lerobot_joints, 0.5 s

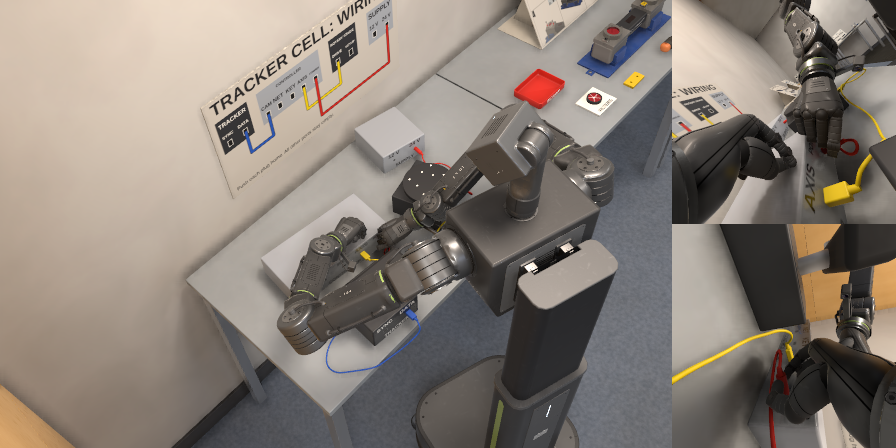R joints 75 11 -123 95 -15 -19 55, 419 140 39, 51 28 -81, -25 95 18, 0, tips 20 30 90, 15 49 91, 5 38 53, -8 36 47, -18 35 43. L joints 27 68 -58 106 135 -23 -84, 443 191 90, 23 -41 -88, -42 77 -47, 0, tips 8 -41 102, 18 -35 101, 5 -37 57, -8 -35 50, -18 -34 46. Torso joints 832. Base. Camera -614 643 1663, 57 -21 -79, -47 -88 -11
{"right_j1.pos": 75.0, "right_j2.pos": 10.7, "right_j3.pos": -122.9, "right_j4.pos": 95.3, "right_j5.pos": -14.5, "right_j6.pos": -19.3, "right_j7.pos": 54.6, "right_grip.pos": 1, "right_thumb_x.pos": 20.2, "right_thumb_y.pos": 30.3, "right_thumb_z.pos": 89.9, "right_index_x.pos": 15.3, "right_index_y.pos": 48.9, "right_index_z.pos": 91.0, "right_middle_x.pos": 5.4, "right_middle_y.pos": 37.9, "right_middle_z.pos": 52.8, "right_ring_x.pos": -8.4, "right_ring_y.pos": 35.8, "right_ring_z.pos": 47.1, "right_little_x.pos": -18.2, "right_little_y.pos": 34.9, "right_little_z.pos": 42.9, "left_j1.pos": 26.6, "left_j2.pos": 67.5, "left_j3.pos": -57.8, "left_j4.pos": 106.1, "left_j5.pos": 134.9, "left_j6.pos": -22.6, "left_j7.pos": -83.7, "left_grip.pos": 0, "left_thumb_x.pos": 8.0, "left_thumb_y.pos": -41.2, "left_thumb_z.pos": 101.9, "left_index_x.pos": 17.6, "left_index_y.pos": -34.7, "left_index_z.pos": 101.2, "left_middle_x.pos": 5.1, "left_middle_y.pos": -37.2, "left_middle_z.pos": 56.8, "left_ring_x.pos": -8.1, "left_ring_y.pos": -34.6, "left_ring_z.pos": 50.4, "left_little_x.pos": -17.9, "left_little_y.pos": -34.0, "left_little_z.pos": 45.7, "t1.pos": 831.7, "forward.pos": 0.0, "left.pos": 0.0, "turn_left.pos": 0.0}

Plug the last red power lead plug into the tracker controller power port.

{"right_j1.pos": 75.2, "right_j2.pos": 10.9, "right_j3.pos": -122.6, "right_j4.pos": 93.9, "right_j5.pos": -14.4, "right_j6.pos": -18.0, "right_j7.pos": 54.8, "right_grip.pos": 0, "right_thumb_x.pos": 17.2, "right_thumb_y.pos": 48.1, "right_thumb_z.pos": 78.7, "right_index_x.pos": 19.1, "right_index_y.pos": 31.2, "right_index_z.pos": 79.4, "right_middle_x.pos": 5.4, "right_middle_y.pos": 37.7, "right_middle_z.pos": 53.1, "right_ring_x.pos": -9.0, "right_ring_y.pos": 35.4, "right_ring_z.pos": 47.2, "right_little_x.pos": -17.7, "right_little_y.pos": 34.1, "right_little_z.pos": 43.5, "left_j1.pos": 26.5, "left_j2.pos": 66.4, "left_j3.pos": -58.2, "left_j4.pos": 104.8, "left_j5.pos": 134.5, "left_j6.pos": -22.8, "left_j7.pos": -84.1, "left_grip.pos": 0, "left_thumb_x.pos": 15.1, "left_thumb_y.pos": -66.6, "left_thumb_z.pos": 86.8, "left_index_x.pos": 21.9, "left_index_y.pos": -13.7, "left_index_z.pos": 88.5, "left_middle_x.pos": 5.2, "left_middle_y.pos": -37.0, "left_middle_z.pos": 56.6, "left_ring_x.pos": -8.1, "left_ring_y.pos": -35.5, "left_ring_z.pos": 49.6, "left_little_x.pos": -17.9, "left_little_y.pos": -34.0, "left_little_z.pos": 44.8, "t1.pos": 830.7, "forward.pos": 0.0, "left.pos": 0.0, "turn_left.pos": 0.0}
